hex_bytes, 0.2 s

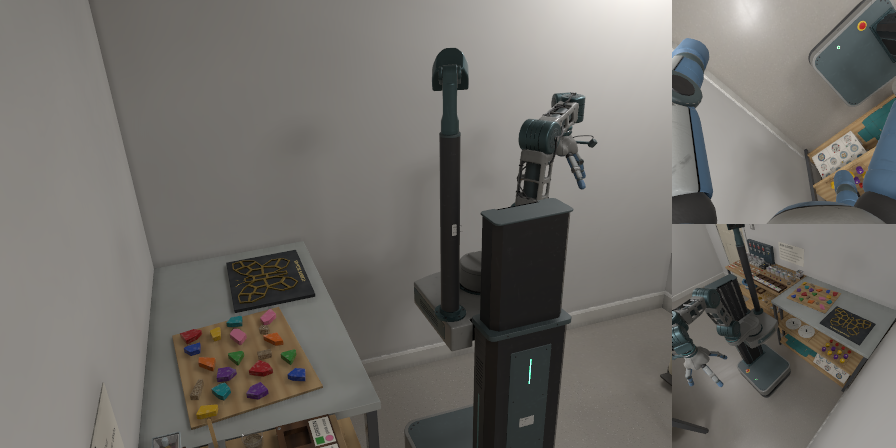R 709 721 1849, 0 100 0, -97 0 -26, 160, tips 0 -93 158, 124 0 138, 0 93 158, -124 0 138. Base. Camera 1042, -3 41 91, 100 8 0

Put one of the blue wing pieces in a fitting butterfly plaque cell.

7F98027F68008008000008008008008008008008008008008008008008EE80D97C
